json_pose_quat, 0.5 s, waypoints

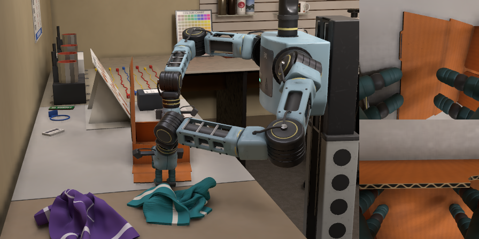R 415 -90 16, 0 0 -100, 0 100 0, 87, tips 18 -52 131, 19 51 131, -19 51 131, -19 -52 131. L 456 200 12, 12 -56 -82, 8 -82 57, 37, tips 19 26 111, 19 -26 111, -19 -27 111, -19 26 111. Base. Camera 459 1659 575, -4 -96 -26, -100 5 -2
{"right": {"position": [0.415, -0.090, 0.016], "rotation": [0.000, 0.001, -1.000, -0.002], "gripper": 0.087, "thumb": [0.018, -0.052, 0.131], "index": [0.019, 0.051, 0.131], "middle": [-0.019, 0.051, 0.131], "ring": [-0.019, -0.052, 0.131]}, "left": {"position": [0.456, 0.200, 0.012], "rotation": [0.296, 0.952, 0.058, 0.045], "gripper": 0.037, "thumb": [0.019, 0.026, 0.111], "index": [0.019, -0.026, 0.111], "middle": [-0.019, -0.027, 0.111], "ring": [-0.019, 0.026, 0.111]}, "base": [0.000, 0.000, 0.000]}

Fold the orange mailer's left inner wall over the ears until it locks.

{"right": {"position": [0.415, -0.090, 0.006], "rotation": [0.001, 0.002, -1.000, 0.000], "gripper": 0.086, "thumb": [0.019, -0.050, 0.132], "index": [0.019, 0.053, 0.131], "middle": [-0.019, 0.052, 0.131], "ring": [-0.019, -0.050, 0.132]}, "left": {"position": [0.458, 0.196, 0.021], "rotation": [0.302, 0.950, 0.078, -0.010], "gripper": 0.036, "middle": [-0.019, -0.026, 0.111]}}
